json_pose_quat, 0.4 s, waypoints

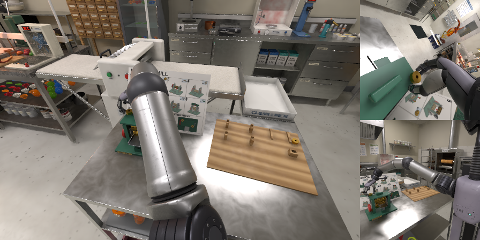R 408 -606 163, 1 0 -100, 98 21 1, 37, tips 12 15 104, 20 64 105, 6 64 105, -8 34 56. Base. Head -78 40. Camera 68 -87 597, 16 -75 -65, -98 -21 0
{"arm": {"position": [0.408, -0.606, 0.163], "rotation": [0.003, 0.629, 0.777, 0.005], "gripper": 0.037, "thumb": [0.012, 0.015, 0.104], "index": [0.020, 0.064, 0.105], "middle": [0.006, 0.064, 0.105], "ring": [-0.008, 0.034, 0.056]}, "base": [0.000, 0.000, 0.000], "head": [-1.360, 0.699]}

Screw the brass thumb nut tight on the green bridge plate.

{"arm": {"position": [0.406, -0.606, 0.162], "rotation": [0.003, 0.573, 0.819, 0.006], "gripper": 0.027, "thumb": [0.012, 0.021, 0.104], "index": [0.020, 0.062, 0.105], "middle": [0.006, 0.059, 0.105], "ring": [-0.008, 0.034, 0.055]}, "head": [-1.352, 0.700]}
